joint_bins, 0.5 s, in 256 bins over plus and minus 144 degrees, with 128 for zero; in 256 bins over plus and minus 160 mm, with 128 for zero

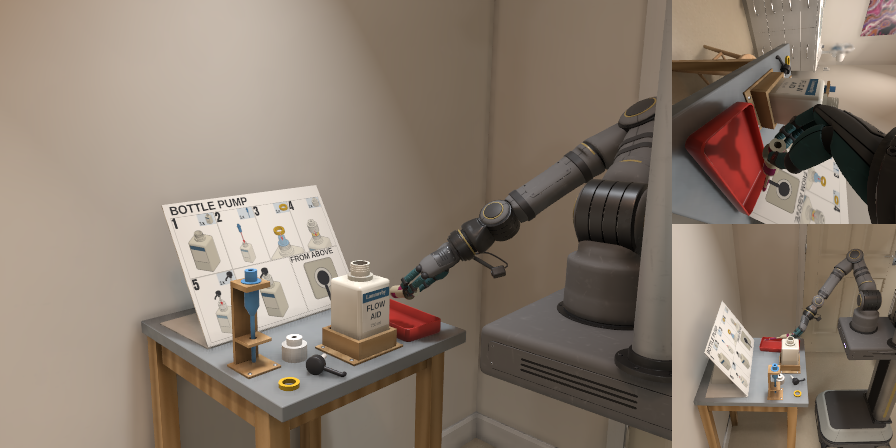R joints 89 58 70 140 -24 -1 -112, 433 12 895, 66 -7 -75, 14 99 3, 15, tips 13 26 104, 18 54 105, 4 54 105. Torso joints 572. Base. Camera -284 938 1263, 70 -69 -20, -70 -71 0

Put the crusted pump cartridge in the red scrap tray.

127 130 125 127 126 126 127 1 128 126 130 128 129 128 128 128 128 128 128 128 128
